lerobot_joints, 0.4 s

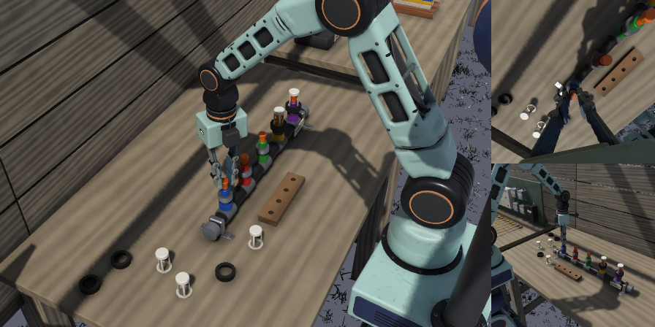R joints -6 26 -8 110 5 44 23, 487 -5 141, 0 0 -100, -48 -88 0, 19. Torso joints 416. Base. Camera -74 765 1004, 41 -63 -65, -84 -54 -1
{"j1.pos": -6.0, "j2.pos": 26.3, "j3.pos": -8.1, "j4.pos": 109.8, "j5.pos": 5.3, "j6.pos": 44.0, "j7.pos": 23.5, "grip.pos": 14, "t1.pos": 415.9, "forward.pos": 0.0, "left.pos": 0.0, "turn_left.pos": 0.0}

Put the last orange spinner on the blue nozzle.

{"j1.pos": -6.0, "j2.pos": 26.2, "j3.pos": -8.1, "j4.pos": 109.9, "j5.pos": 5.3, "j6.pos": 44.1, "j7.pos": 23.5, "grip.pos": 22, "t1.pos": 415.7, "forward.pos": 0.0, "left.pos": -0.1, "turn_left.pos": 0.0}
